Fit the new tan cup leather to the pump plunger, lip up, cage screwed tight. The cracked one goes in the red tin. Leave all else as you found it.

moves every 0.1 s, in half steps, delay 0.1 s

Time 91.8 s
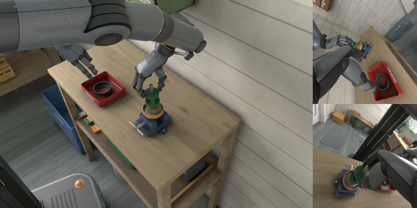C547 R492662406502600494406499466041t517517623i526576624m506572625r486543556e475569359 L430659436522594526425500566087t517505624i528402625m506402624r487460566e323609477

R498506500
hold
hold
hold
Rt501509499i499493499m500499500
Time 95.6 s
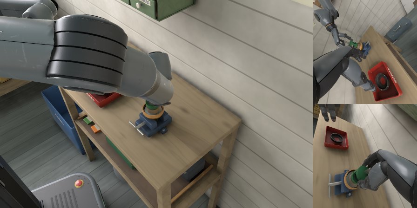C547 R493663405499600500517500599043t516517623i526576624m506576625r487541558e478554318 L430659436522594526425500566087t517505624i528402625m506402624r487460566e323609477

R498498502500612498500e505498525
R498498500498614498500i500496500m500496499r500501499e507526523
R498498500498614500500t503513498
R498500500498612500500e509534560
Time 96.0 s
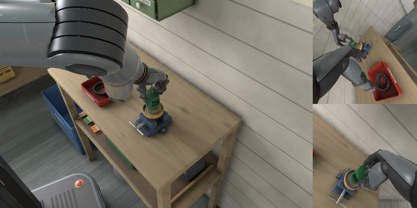C547 R493663404499600501585500553043t517516624i526576625m506575625r486542556e480557323 L430659436522594526425500566087t517505624i528402625m506402624r487460566e323609477

R498500500498612498500t502511498
R500500502498612498500e501540573
R500498502498612500500t501510499
R500498502498612500500t501512499e492546566
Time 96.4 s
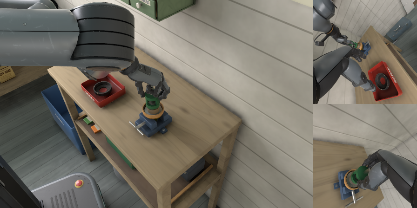C547 R492663404500600501596501474043t517516624i526576625m506575625r486543556e480566337 L430659436522594526425500566087t517505624i528402625m506402624r487460566e323609477

R500500500498612500500e489546559
R500498500498606500500
R500498500498568500500
hold
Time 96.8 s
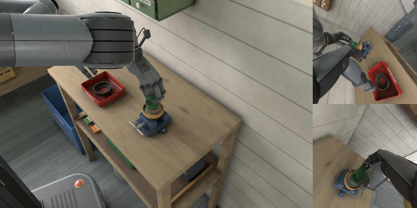C547 R492663405500600500550500414043t517516624i526576625m506575625r486543556e478574347 L430659437522594526425500566087t517505624i528402625m506402624r487460566e323609477

hold
R500498500500500500500t502510498m500496499
hold
Rt501508499i500497499m500497499
